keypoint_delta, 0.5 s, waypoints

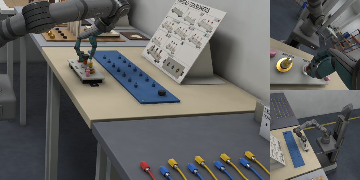R -145 400 1580, 0 100 0, -99 0 15, 21, tips 13 22 105, 20 55 106, 6 55 106. Base. Camera 470, 3 31 95, 100 -8 0

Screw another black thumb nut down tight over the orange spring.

R500499499466500485533500517t501517495i498491497m499490496 B500500500
